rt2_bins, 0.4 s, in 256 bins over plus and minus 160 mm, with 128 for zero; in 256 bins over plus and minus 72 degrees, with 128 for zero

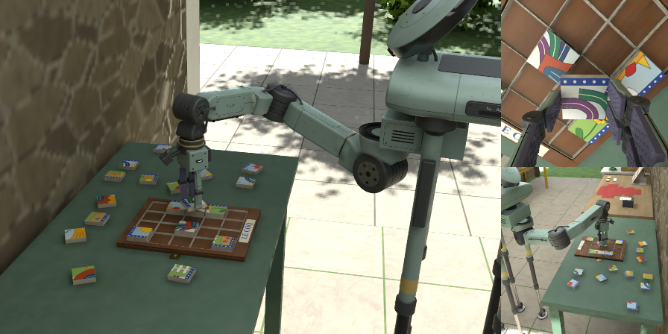R 673 214 919, -1 -1 -100, 75 -66 0, 49. Base. Camera 56 1573 1676, 29 -86 -41, -94 -33 2

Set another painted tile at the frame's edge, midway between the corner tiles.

0 119 185 118 128 128 187 171 128 128 128
